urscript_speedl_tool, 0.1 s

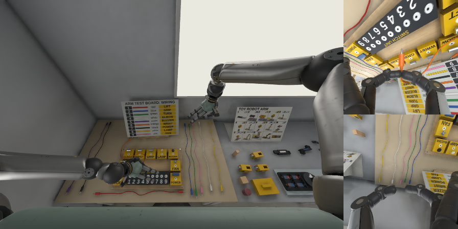R 214 556 462, 0 100 0, -97 0 -25, 16, tips 0 -18 129, 23 103 129, 0 16 130, -23 103 129. L -165 693 219, 28 87 41, -80 -3 60, 0, tips 0 9 129, 23 -103 128, 0 -5 131, -23 -103 128. Base. Head 0 49. Camera 843, 0 75 66, 100 0 0

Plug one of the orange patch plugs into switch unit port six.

speedl(in_tool([0.000, 0.000, 0.000, 0.00, 0.00, 0.00]), a=5) # right
rq_move(222) # right
set_thumb([0.000, 0.000, 0.000]) # right
set_index([0.000, 0.000, 0.000]) # right
set_middle([0.000, 0.000, 0.000]) # right
set_ring([0.000, 0.000, 0.000]) # right
speedl(in_tool([0.015, -0.191, 0.145, 0.15, -0.12, -0.12]), a=5) # left
rq_move(254) # left
set_thumb([0.000, 0.000, 0.000]) # left
set_index([0.000, 0.000, 0.000]) # left
set_middle([0.000, 0.000, 0.000]) # left
set_ring([0.000, 0.000, 0.000]) # left
set_base([0.000, 0.000, 0.00])
set_head([0.00, 0.00])
